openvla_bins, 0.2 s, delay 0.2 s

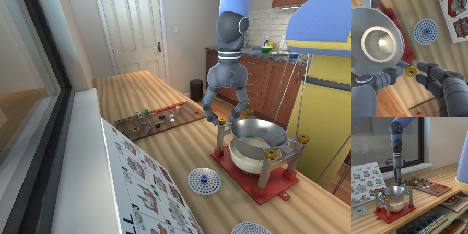R 156 1 546, 6 87 49, -99 1 10, 29, tips 0 -27 176, 15 25 178, -15 25 178. Base. Camera 455, -6 -87 -49

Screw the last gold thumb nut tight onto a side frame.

129 129 128 127 121 124 29 128 130 128 128 126 128 128 126 128 128 128 128
